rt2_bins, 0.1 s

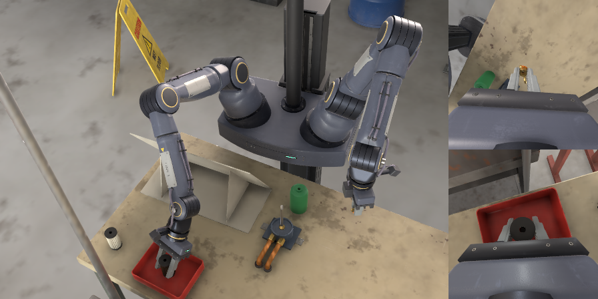R 682 -171 862, 54 -18 -82, -32 -95 0, 39. L 381 322 1015, 0 1 -100, 88 47 0, 15. Base. Camera 1262 408 2247, -58 -32 -75, -39 92 -9

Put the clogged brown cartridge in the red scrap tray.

0 128 128 128 128 128 128 94 128 128 128 128 128 128 255 128 128 128
